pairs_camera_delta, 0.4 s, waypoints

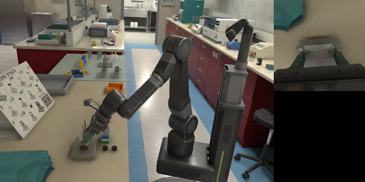R -227 206 1083, -61 75 27, -5 -37 93, 70. Base. Camera 664, 4 -93 -37

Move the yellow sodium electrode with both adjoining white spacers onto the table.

position x=+3 y=-53 z=-21 rotation rx=-0.1 ry=-0.1 rz=+0.1 grip=-6 | base forward=+0 left=+0 turn_left=+0.0
